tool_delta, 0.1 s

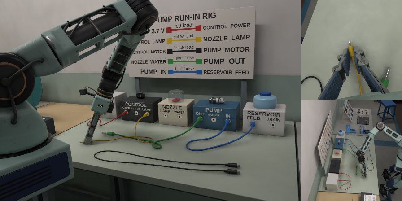R -273 393 1002, -42 91 -6, -13 0 99, 11. Base. Camera 416, -2 25 97, 100 6 0

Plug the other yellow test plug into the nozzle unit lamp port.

R504501481499500503489 B500500500
